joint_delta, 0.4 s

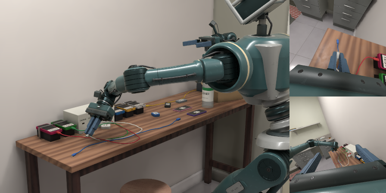R joints 34 26 -5 132 -97 68 -6, 410 -72 372, 38 92 -7, 92 -38 -5, 110. L joints 81 53 -101 81 -128 100 128, 492 489 68, -8 71 -70, 99 11 -1, 9. Torso joints 274. Base. Camera -687 1433 599, 66 -71 -25, -73 -68 0

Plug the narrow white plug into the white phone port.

R498500500501500500499500 L534468479615475496472491 B500500500
